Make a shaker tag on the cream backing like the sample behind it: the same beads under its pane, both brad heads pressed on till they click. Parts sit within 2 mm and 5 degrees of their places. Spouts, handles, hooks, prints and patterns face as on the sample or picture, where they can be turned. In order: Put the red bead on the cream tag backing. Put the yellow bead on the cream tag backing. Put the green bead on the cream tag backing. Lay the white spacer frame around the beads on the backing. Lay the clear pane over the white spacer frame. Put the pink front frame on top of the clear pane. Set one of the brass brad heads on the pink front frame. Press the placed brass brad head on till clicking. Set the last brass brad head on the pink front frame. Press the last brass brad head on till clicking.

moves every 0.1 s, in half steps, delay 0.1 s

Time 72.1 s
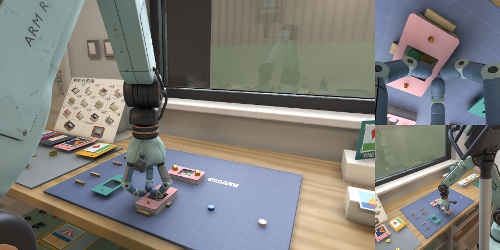C515 R474578385499600501412499547016t500482632i512508633m487508632e470454325

Rt500497501i505502500
Ri502500500
R500496500
R500490500
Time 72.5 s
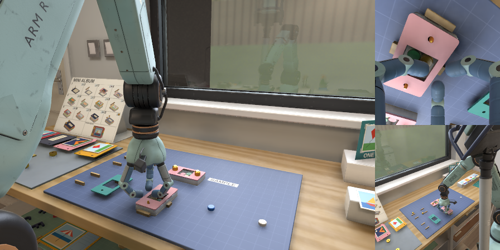C515 R474578385499600501412499547023t500479633i517510633m484510632e470454325

R500482500t500501500
R500472500t500502500
R500470500
R499476502
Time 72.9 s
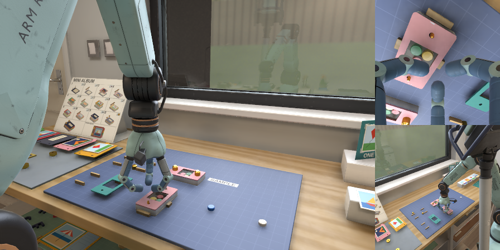C515 R474573385499600501412499547022t500481633i517510633m484510632e469452321

R500486500
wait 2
R500500500
hold
R499494502t500488500i510506500m489506501
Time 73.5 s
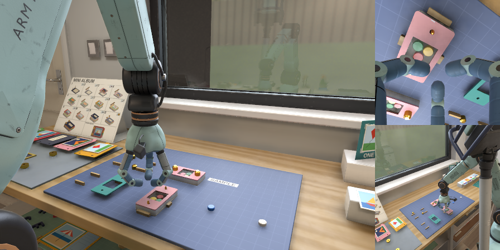C515 R474571385499600501412499547022t500481633i517510633m484510632e469452320

R498484504500502500500t500484506i520512513m479512513
R496472514500506500500t500478513
R491464531500514500500t500483512i515508510m485508510
R488466549500522500500
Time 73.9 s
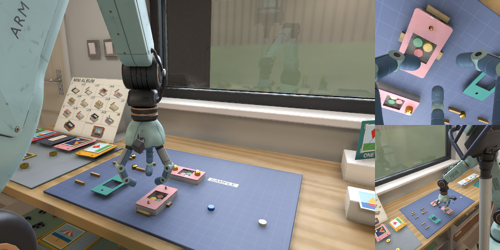C515 R473566387499600501413499550064t500461643i535520645m465521644e468451319

R484476565501530498500
R480486572500534500500
R479492576500536500500
R480498578500536500500
